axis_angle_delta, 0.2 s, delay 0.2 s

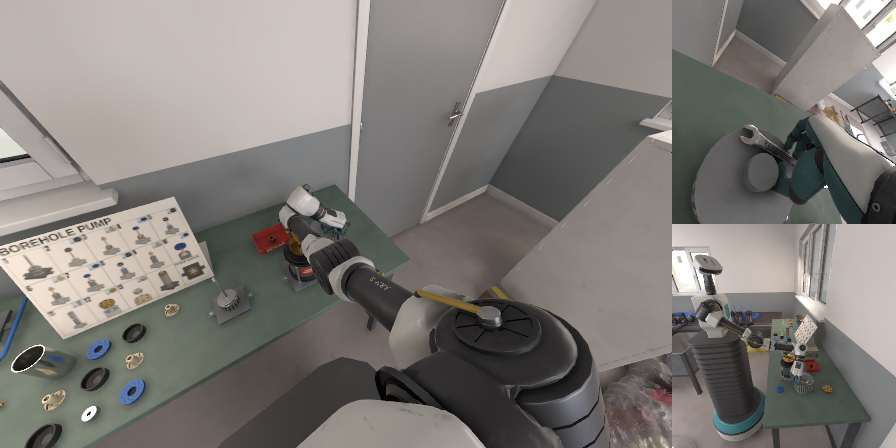R 544 -390 70, -2 -4 -100, -42 -91 5, 10, tips 17 29 106, 18 65 107, 6 43 74, -10 40 66, -21 39 60. Base. Head -35 45. Camera 62 -50 716, 57 -40 -71, -57 -82 0

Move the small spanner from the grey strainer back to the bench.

position: 0.0 0.0 -0.1; rotation: -0.43 0.90 -0.02 0.1; gripper: 0.2; thumb: 0.0 0.4 0.0; index: 0.1 -0.8 0.0; middle: 0.0 0.0 0.0; ring: 0.0 0.0 0.0; little: 0.0 0.0 0.0
base: 0.0 0.0 0.0
